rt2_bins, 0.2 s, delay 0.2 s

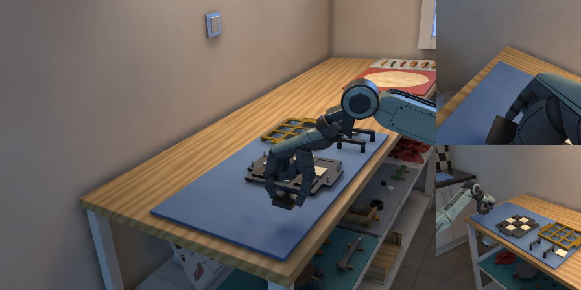R 504 174 82, 3 28 -96, 100 2 3, 27, tips 20 22 149, 20 85 150, 8 53 78, -13 50 70. Camera 101 884 559, 58 -71 -39, -79 -60 -9

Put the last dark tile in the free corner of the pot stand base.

0 132 92 131 123 125 129 228 128 128 128 128 128 128 128 129 127 128 129 127
